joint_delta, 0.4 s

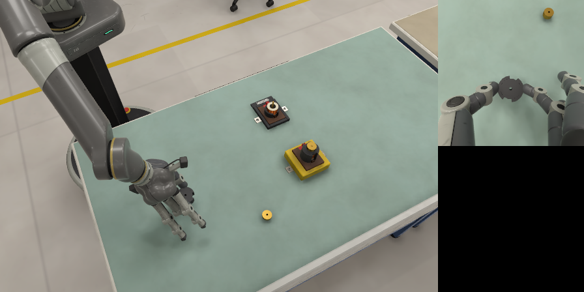R joints 31 55 22 75 -3 54 -11, 757 -89 61, 22 39 -89, 87 -49 0, 43, tips 0 -35 175, 30 96 176, 0 31 177, -30 107 171. Torso joints 816. Base. Camera 1124 -275 912, -41 36 -84, 69 72 -3

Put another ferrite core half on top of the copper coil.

R402402466658610303738485t500524492i500499500m500464486r500493504 B500500500
